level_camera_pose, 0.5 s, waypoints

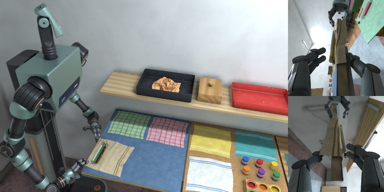R -319 1207 1021, 69 2 72, 3 -100 -1, 52, tips 0 -35 146, 12 34 147, -12 34 147. L -280 1192 1228, 28 2 -96, -3 100 1, 51, tips 0 35 146, 12 -34 147, -12 -34 147. Base. Camera 1975, 1 56 83, 100 -2 0
R420802505569502572503400499052t500500500i500500500m500500500 L430798557528502404497600501051t500500500i500500500m500500500 B500500500

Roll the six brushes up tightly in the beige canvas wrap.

R415799506569502572503400499040t500506500i500496500m500496500 L428796557528502404497600501037t500491499i500508499m500507499
